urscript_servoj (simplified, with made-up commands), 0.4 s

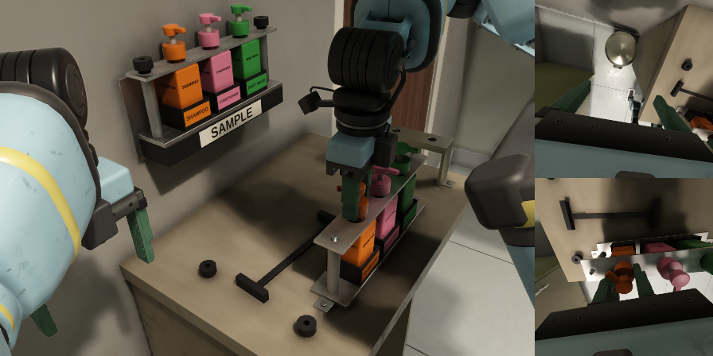R joints 145 15 -98 113 -71 80 87, 391 -5 933, 0 1 -100, 12 -99 0, 33. L joints 140 56 -93 99 102 -100 44, 518 322 978, 0 0 -100, 0 -100 0, 110. Torso joints 329. Base. Camera 162 465 1309, 54 -65 -54, -79 -61 -6
right: servoj([2.5320, 0.2696, -1.7186, 1.9661, -1.2324, 1.3901, 1.5200])
right: rq_move(180)
left: servoj([2.4462, 0.9692, -1.6184, 1.7210, 1.7782, -1.7507, 0.7667])
left: rq_move(0)
set_torso([0.329])
set_base([0.000, 0.000, 0.0000])

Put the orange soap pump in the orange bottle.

right: servoj([2.5962, 0.2589, -1.7850, 1.9646, -1.1831, 1.3275, 2.0623])
right: rq_move(194)
left: servoj([2.4461, 0.9683, -1.6185, 1.7201, 1.7781, -1.7509, 0.7666])
